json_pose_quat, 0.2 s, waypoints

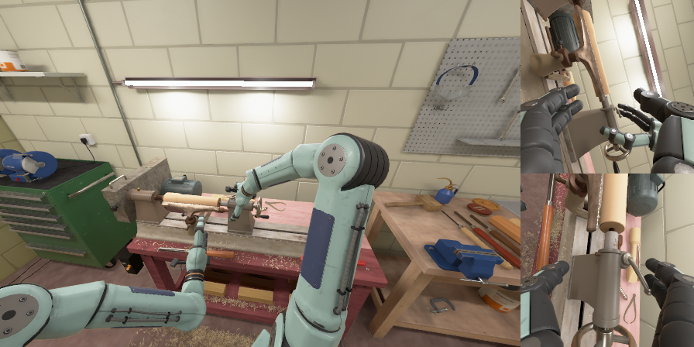R 576 -483 253, 62 -8 -78, 51 -72 48, 131, tips 0 -77 177, 15 75 178, -15 78 178. L 569 -290 236, 77 -62 15, -22 -4 98, 90, tips 0 57 177, 15 -56 178, -15 -55 178. Camera 32 -67 794, 59 -65 -49, -74 -67 0
{"right": {"position": [0.576, -0.483, 0.253], "rotation": [0.161, 0.880, 0.340, 0.291], "gripper": 0.131, "thumb": [0.000, -0.077, 0.177], "index": [0.015, 0.075, 0.178], "middle": [-0.015, 0.078, 0.178]}, "left": {"position": [0.569, -0.290, 0.236], "rotation": [0.654, 0.612, 0.230, 0.381], "gripper": 0.090, "thumb": [0.000, 0.057, 0.177], "index": [0.015, -0.056, 0.178], "middle": [-0.015, -0.055, 0.178]}}

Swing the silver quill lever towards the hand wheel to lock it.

{"right": {"position": [0.558, -0.479, 0.252], "rotation": [0.158, 0.883, 0.332, 0.291], "gripper": 0.130, "middle": [-0.015, 0.075, 0.178]}, "left": {"position": [0.568, -0.290, 0.236]}}
